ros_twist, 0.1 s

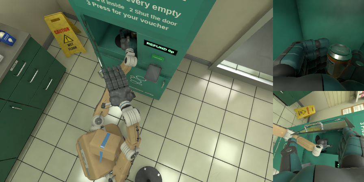R 426 334 1192, -9 92 -39, 26 40 88, 156, tips 0 -96 181, 43 93 183, 14 93 183, -14 93 183, -43 93 183. L 668 730 1043, 29 95 -8, 96 -29 0, 79, tips 0 124 160, 43 20 158, 14 20 158, -14 20 158, -43 20 158. Camera 455 3 2077, 9 25 -97, 92 -39 -2

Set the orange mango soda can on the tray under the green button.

right_twist: {linear: {x: 0.000, y: 0.000, z: 0.000}, angular: {x: 0.00, y: 0.00, z: 0.00}}
right_gripper: {position: 0.156}
right_thumb: {thumb_x: 0.000, thumb_y: 0.000, thumb_z: 0.000}
right_index: {index_x: 0.000, index_y: 0.000, index_z: 0.000}
right_middle: {middle_x: 0.000, middle_y: 0.000, middle_z: 0.000}
right_ring: {ring_x: 0.000, ring_y: 0.000, ring_z: 0.000}
right_little: {little_x: 0.000, little_y: 0.000, little_z: 0.000}
left_twist: {linear: {x: 0.002, y: -0.002, z: 0.003}, angular: {x: -0.02, y: 0.02, z: 0.04}}
left_gripper: {position: 0.077}
left_thumb: {thumb_x: 0.000, thumb_y: 0.000, thumb_z: 0.000}
left_index: {index_x: 0.000, index_y: 0.000, index_z: 0.000}
left_middle: {middle_x: 0.000, middle_y: 0.000, middle_z: 0.000}
left_ring: {ring_x: 0.000, ring_y: 0.000, ring_z: 0.000}
left_little: {little_x: 0.000, little_y: 0.000, little_z: 0.000}
